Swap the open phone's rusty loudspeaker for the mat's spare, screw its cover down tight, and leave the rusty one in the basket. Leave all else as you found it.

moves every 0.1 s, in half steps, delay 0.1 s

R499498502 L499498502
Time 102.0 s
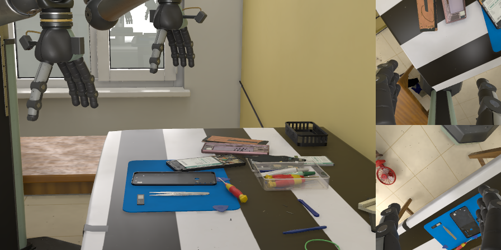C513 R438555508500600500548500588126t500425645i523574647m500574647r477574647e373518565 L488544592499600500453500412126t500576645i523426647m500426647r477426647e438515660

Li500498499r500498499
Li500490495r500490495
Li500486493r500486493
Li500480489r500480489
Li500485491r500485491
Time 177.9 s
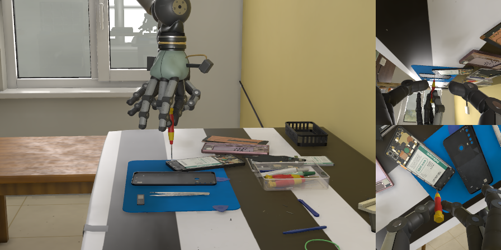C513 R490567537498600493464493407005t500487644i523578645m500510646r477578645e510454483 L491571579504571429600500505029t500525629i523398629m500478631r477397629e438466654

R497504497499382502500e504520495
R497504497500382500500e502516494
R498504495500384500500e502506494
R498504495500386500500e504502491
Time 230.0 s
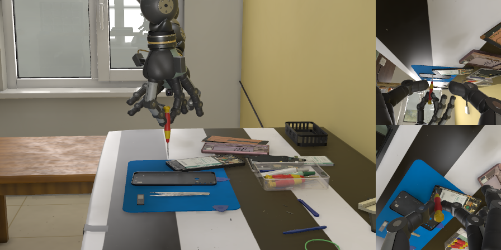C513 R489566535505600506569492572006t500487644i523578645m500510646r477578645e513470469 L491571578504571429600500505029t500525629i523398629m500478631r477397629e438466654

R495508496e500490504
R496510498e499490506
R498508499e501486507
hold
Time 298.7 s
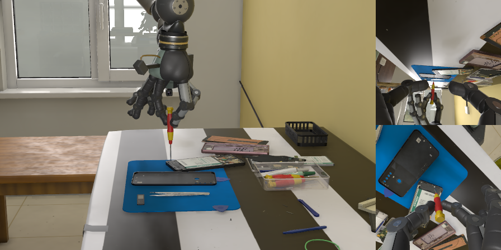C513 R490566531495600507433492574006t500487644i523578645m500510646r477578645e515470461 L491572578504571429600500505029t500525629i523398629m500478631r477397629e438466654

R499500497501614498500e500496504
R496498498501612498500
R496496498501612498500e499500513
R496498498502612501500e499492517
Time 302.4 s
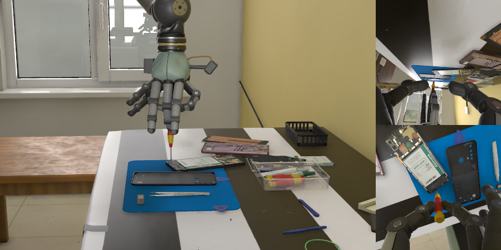C513 R491567531499600492494492401005t500487644i523578645m500511646r477578645e511452480 L491572578503571429600500505029t500525629i523398629m500478631r477397629e438466654

R498504495499382502500e501514498
R497504497500380500500e502508496
R497504497500380500500e504508491
R499504497498390499500 Le498502499
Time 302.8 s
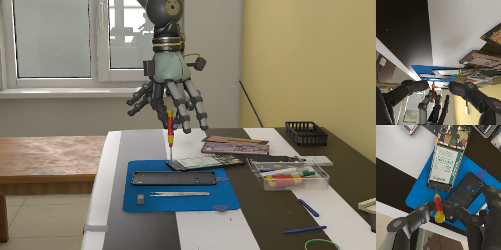C513 R490567531505600494573492432005t500487644i523578645m500511646r477578645e511454479 L491572578503571429600500505029t500525629i523398629m500478631r477397629e438466654

R497500497500430500500
R497492497500482500500
R499492497500544500500
R498492499500592500500
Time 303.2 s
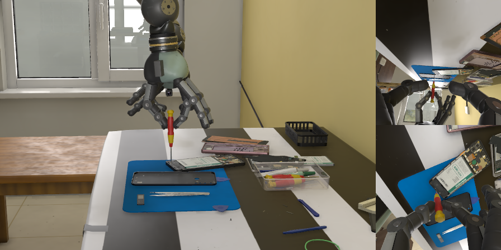C513 R490567531508600497597492476006t500487644i523578645m500511646r477578645e511452479 L491572578504571429600500505029t500525629i523398629m500478631r477397629e438466654

R498496499503614499500e504526495
R498496499503616499500
R498498499501616498500
R498500499500616500500e502514496
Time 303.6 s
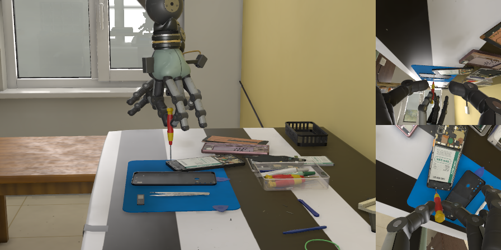C513 R490566531504600493552492415006t500487644i523578645m500511646r477578645e512457477 L491571578504571429600500505029t500525629i523398629m500478631r477397629e438466654

R500498500500616500500e502508494
R501498498501616498500e504510485
R499498497501618498500e505506478
R499498497501618498500
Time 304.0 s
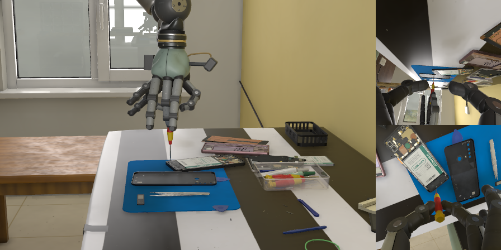C513 R491566531497600492469492405006t500487644i523578645m500511646r477578645e513461474 L491572579504571429600500505029t500525629i523398629m500478631r477397629e438467654

R499498497502618501500e506522470
R499500497502616501500e506506470
R499498497501618498500
R499498497501616498500
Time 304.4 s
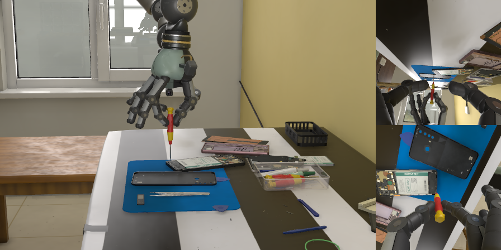C513 R491566531492600498407492465006t500487644i523578645m500511646r477578645e514463468 L491572578503571429600500505029t500525629i523398629m500478631r477397629e438466654

R499498497500616500500e502534466
R497500497502614501500
R497500497501614498500e499526478
R497500497501612498500e501500492
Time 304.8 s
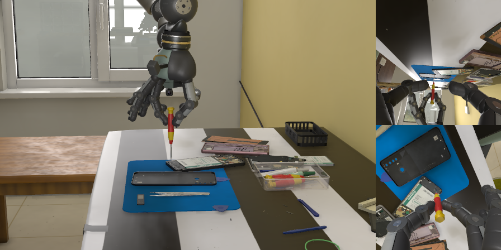C513 R491566531493600505413491549006t500487644i523578645m500511646r477578645e514470461 L491571578504571429600500505029t500525629i523398629m500478631r477397629e438466654

R496498498501614498500
R498498499500616500500e498518495
R497498497502616501500e497512501
R497498497503612499500e500494511
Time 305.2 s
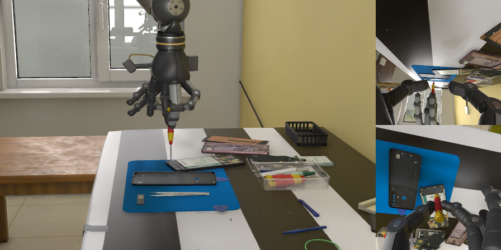C513 R491566531500600508491492599006t500487644i523578645m500511646r477578645e514473459 L491571579504571429600500505029t500525629i523398629m500478631r477397629e438466654

R496498498501612498500e499492522
R496498500500610500500e499486528
R498498499500576500500
R499498497501534498500
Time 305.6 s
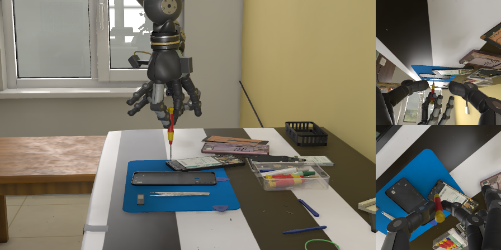C513 R490566531505600506559492580006t500487644i523578645m500511646r477578645e514471463 L491572578503571429600500505029t500525629i523398629m500478631r477397629e438466654

hold
hold
R497504497e502486505
R497508497e501484507
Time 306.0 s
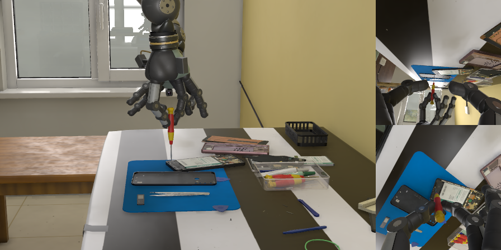C513 R491566530507600506571491570006t500487644i523578645m500511646r477578645e514471464 L491572578503571429600500505029t500525629i523398629m500478631r477397629e438466654

R498508499e501486509
R498508499e499492506
Re500494504
hold
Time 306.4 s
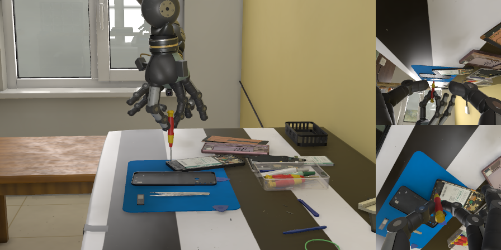C513 R490567530507600506570491570005t500487644i523578645m500511646r477578645e514467466 L491571578504571429600500505029t500525629i523398629m500478631r477397629e438466654

R499504497
hold
R499504497500492500500
R499504497499454502500
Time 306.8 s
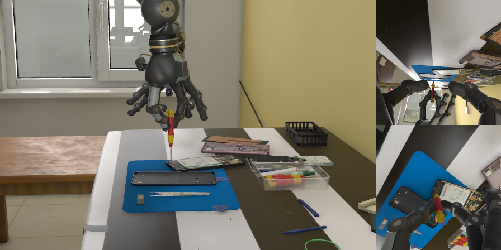C513 R490567531507600506570491571005t500487644i523578645m500511646r477578645e514467466 L491572578504571429600500505029t500525629i523398629m500478631r477397629e438467654

R500504496499412502500
R500504496500390500500e502472494
R500504496500388500500
R501504498499386502500
